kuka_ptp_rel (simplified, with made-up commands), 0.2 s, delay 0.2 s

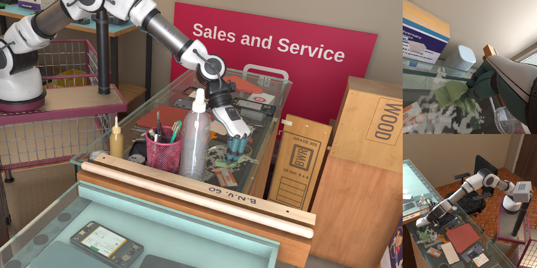R joints -40 50 3 71 -46 33 59, 907 395 927, 7 -7 -99, 97 26 5, 0, tips 13 42 126, 22 51 126, 4 50 127, -13 47 121. Camera 1604 -86 1441, -77 42 -48, 43 90 10

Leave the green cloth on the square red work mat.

; hold
